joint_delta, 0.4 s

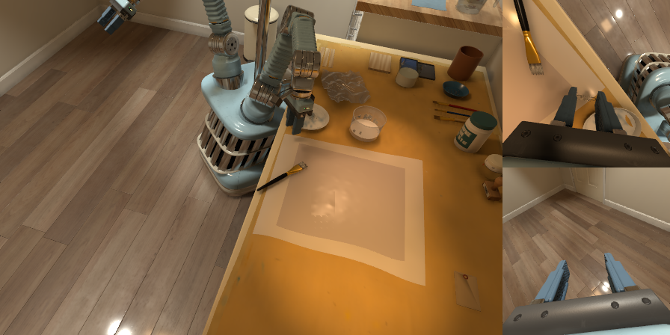R joints -22 3 5 97 134 -39 34, 578 -128 898, 81 12 -57, 14 -99 0, 60. L joints 45 -14 -11 85 -13 90 116, 182 571 822, 2 2 -100, -9 -100 -2, 32. Torso joints 230. Camera 734 1226 1580, -35 -56 -75, -88 47 5

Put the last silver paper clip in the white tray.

R500500500498501499498500 L704421571555554512375499 T499
